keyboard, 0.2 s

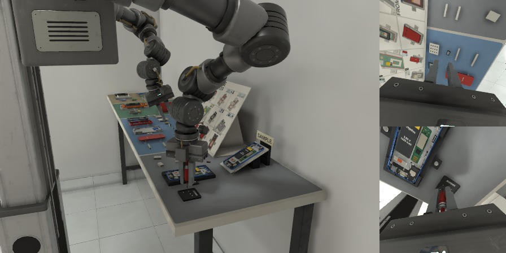R -8 387 743, 0 100 0, 92 0 -38, 15. L -95 297 1141, 32 94 15, -90 35 -26, 22. Base. Camera 430, 0 29 96, 100 0 0

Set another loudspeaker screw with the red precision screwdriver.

R> f2 s1 x14
